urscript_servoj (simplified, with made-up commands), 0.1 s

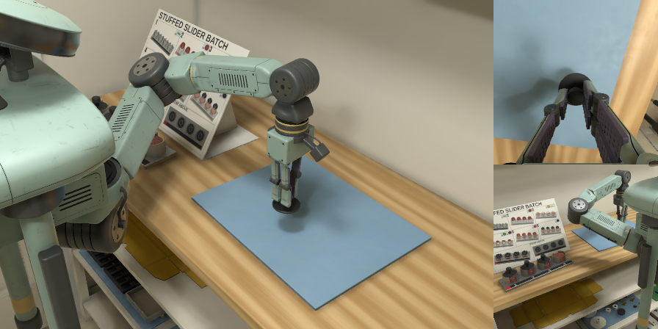R joints -42 109 65 114 62 102 4, 589 -140 108, 1 -1 -100, -99 -11 -1, 22. Torso joints 586. Base. Camera -61 -776 757, 54 64 -54, 77 -64 2
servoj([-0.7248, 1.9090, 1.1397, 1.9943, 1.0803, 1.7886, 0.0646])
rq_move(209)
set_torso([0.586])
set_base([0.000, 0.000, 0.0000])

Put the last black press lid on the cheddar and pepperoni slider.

servoj([-0.8879, 1.8717, 1.0876, 2.0627, 1.0635, 1.8264, 0.1499])
rq_move(220)
set_base([0.000, 0.000, -0.0001])
